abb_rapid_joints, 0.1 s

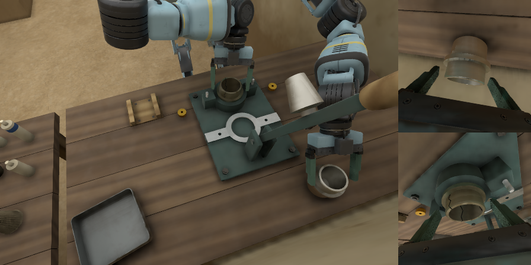R joints 137 14 -105 124 -108 94 -46, 437 -52 71, 46 -19 -87, 40 92 1, 101. L joints 110 15 -78 58 44 -49 42, 805 90 57, 75 -16 -65, 21 98 0, 101. Torso joints 307. Base. Camera 854 -270 602, -47 11 -88, 30 95 -4
T_ROB_R: MoveAbsJ [136.9,13.6,-104.6,123.8,-107.5,93.7,-46.0], vmax, fine, tool0;
T_ROB_R: g_MoveTo 101.1;
T_ROB_L: MoveAbsJ [110.3,14.7,-78.1,58.2,44.2,-48.9,41.5], vmax, fine, tool0;
T_ROB_L: g_MoveTo 101.0;
Set_torso [307.5];
Set_base [0.0,0.0,0.0];

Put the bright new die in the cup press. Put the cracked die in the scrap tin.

T_ROB_R: MoveAbsJ [136.6,13.7,-105.1,123.6,-108.2,93.4,-46.0], vmax, fine, tool0;
T_ROB_L: MoveAbsJ [109.9,14.0,-77.6,56.9,44.1,-48.5,40.8], vmax, fine, tool0;
Set_base [-0.1,0.0,0.0];
